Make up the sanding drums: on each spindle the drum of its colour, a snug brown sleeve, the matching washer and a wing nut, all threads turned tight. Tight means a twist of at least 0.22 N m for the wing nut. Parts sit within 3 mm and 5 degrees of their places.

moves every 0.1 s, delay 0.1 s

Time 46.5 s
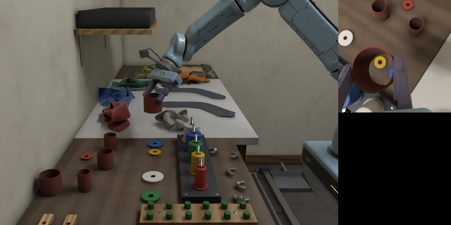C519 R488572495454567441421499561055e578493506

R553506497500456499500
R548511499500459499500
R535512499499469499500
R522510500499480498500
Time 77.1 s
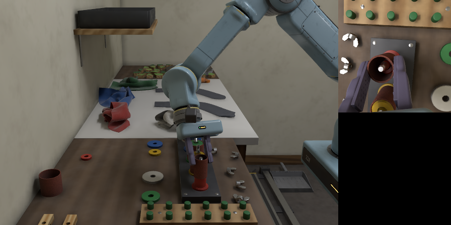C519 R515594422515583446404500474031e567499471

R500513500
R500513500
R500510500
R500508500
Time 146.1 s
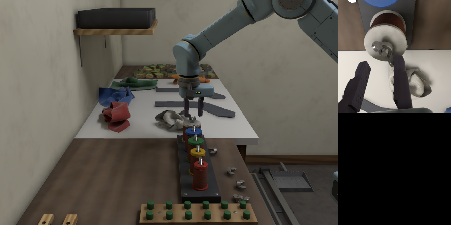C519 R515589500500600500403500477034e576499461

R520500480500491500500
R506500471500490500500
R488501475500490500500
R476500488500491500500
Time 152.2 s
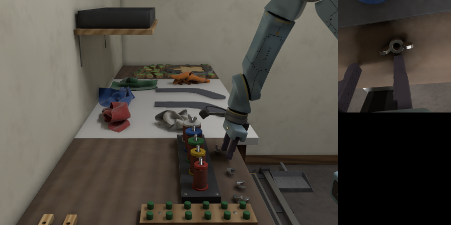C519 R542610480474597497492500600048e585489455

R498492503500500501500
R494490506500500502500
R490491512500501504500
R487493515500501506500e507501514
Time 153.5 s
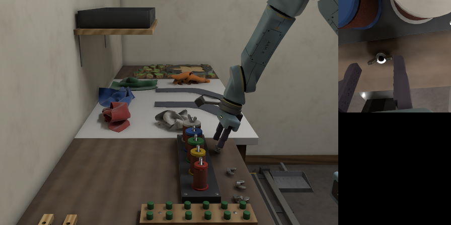C519 R535605487466594497491500600048e588489460

R498511498500497500500
R499508498
R500504498500499500500
hold
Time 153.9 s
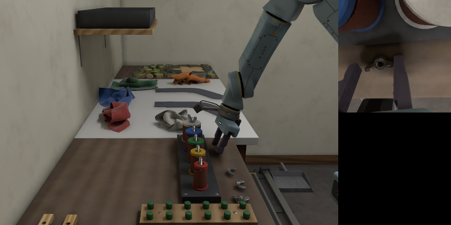C519 R535609486466594496487500599048e587491463

hold
R500500500500500500482
hold
hold
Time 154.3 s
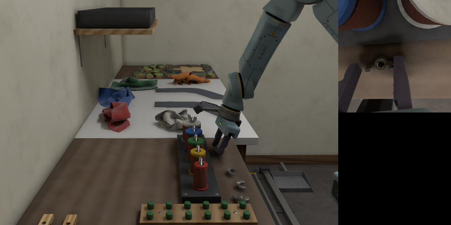C519 R535610486466594496486500599044e587491463

hold
hold
hold
R499490499500499500490
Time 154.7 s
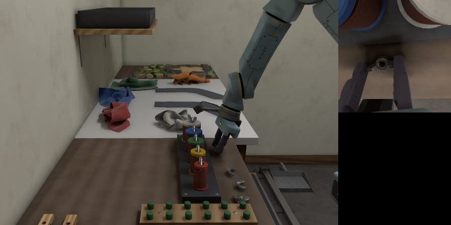C519 R535610486466594496487500599037e587491463

R496477499500497500500
R490459497500493500500
R484447496500489500500
R476442495500483500500
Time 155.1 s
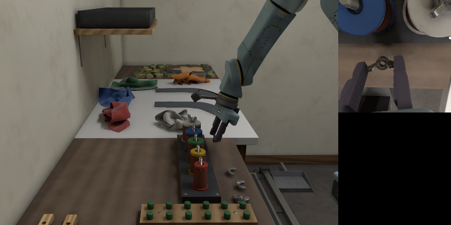C519 R531593485467594492476500597037e590485453

R469447494500478500500
R467470493500476500500
R468493492500476500500
R477511495500483500500
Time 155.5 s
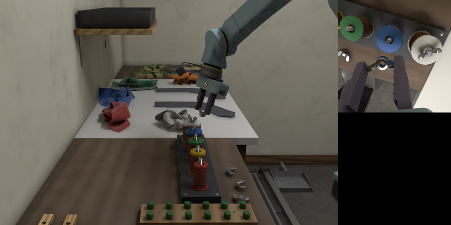C519 R517579482472594481445500583037e588486451

R488517498500492500500
R496512499500497501500
hold
hold
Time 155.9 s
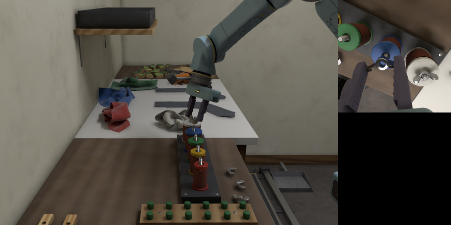C519 R514584481473594479438500579037e584489453

R500500500
hold
R500502500
R500503500
R499504500
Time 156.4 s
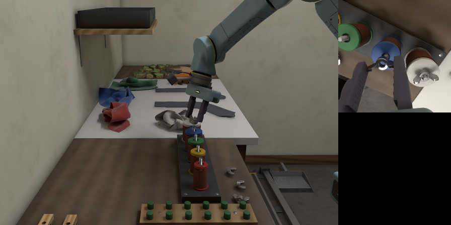C519 R514585481473594479438500579037e584489454

R500504500
R500504500
R500504501
R500504501
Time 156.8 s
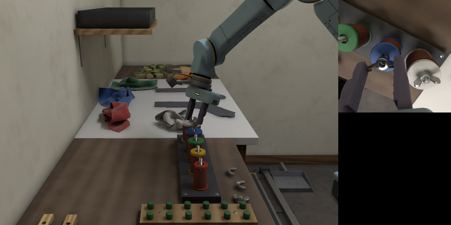C519 R514586481473594479438500579037e583490454

R500505500
R500505500
R500504500
hold
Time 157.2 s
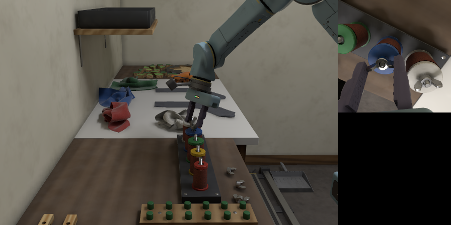C519 R514588481473594479438500579037e582491455

R500501500
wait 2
R499501501500500500511
R497501502500500499500
R494501500504500494500
R492501494508500489500
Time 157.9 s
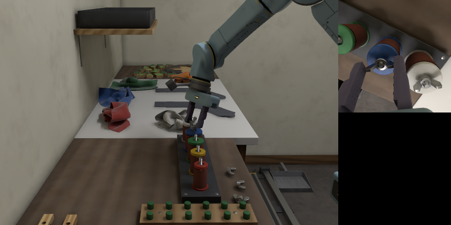C519 R513589482475595480439500579048e580492453

R494500484510500488500
R500499480510500488500
R505498486509500488500
R506499498508500489486
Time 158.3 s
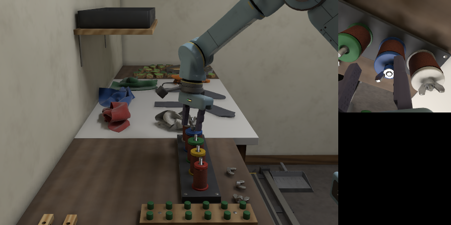C519 R512588475492599494438500579048e574493441

R508500513505496494500
R510501521502492498500e503500514
R520501518500491500500
R528501508500491500500
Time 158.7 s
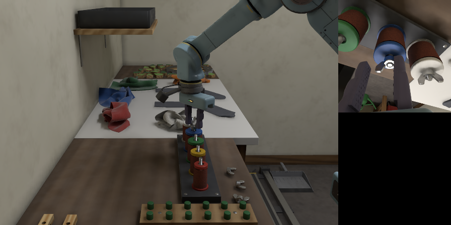C519 R516589480500600500432500574034e575493443

R523500490500490500500
R511500476500490500500
R493500472500491500500
R478500479500491500500
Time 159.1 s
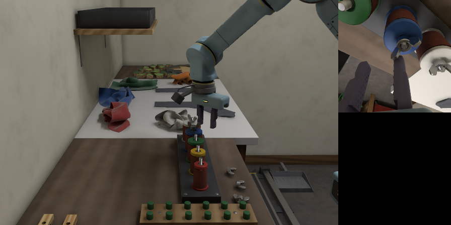C519 R524589477500600500424500565034e580489442

R472501495500490499500
R476500513500490500500
R491500526500491501500
R507501530500491500500
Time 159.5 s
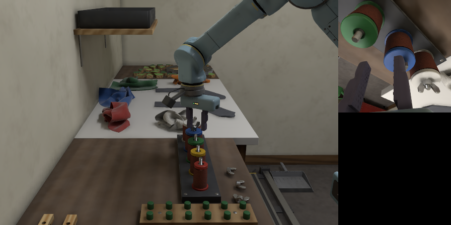C519 R514589474500600500415500553034e575493441

R522501520500491500500
R528501505500490500500
R522499485500490500500
R510500473500491500500
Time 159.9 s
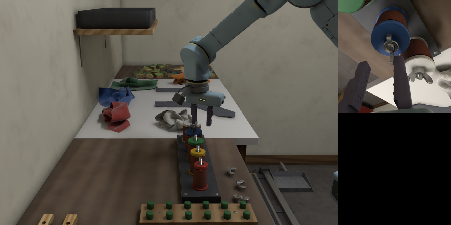C519 R522589481500600500408500538034e580489446

R491500472500491500500
R477500480500491500500
R473501499500490500500
R478501517500490500500
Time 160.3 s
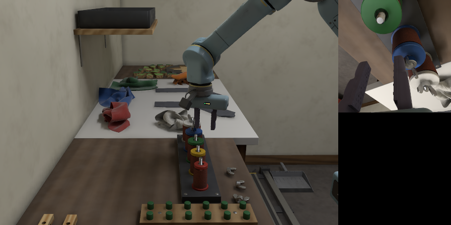C519 R518589472500600500403500525034e577491443

R493500528499491500500
R509501530500491500500
R523500518500491500500
R527500499500491500500
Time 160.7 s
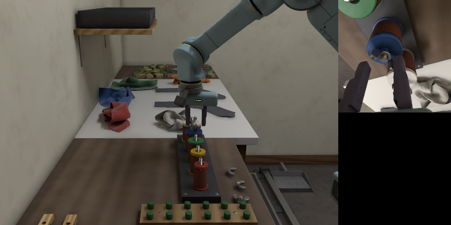C519 R517589483500600500401500511034e578492450

R520500482500491500500
R508500472500491500500
R490500474500490500500e499499493
R477500483500490500500
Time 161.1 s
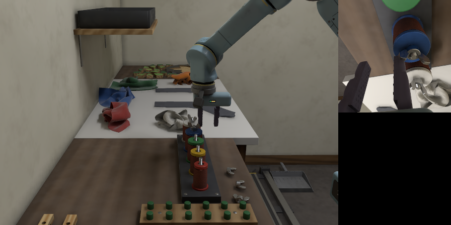C519 R523589475500600500400500497034e582488447

R473501504500490500500
R478501519500491500500
R495501529500491500500
R511501528500491500500
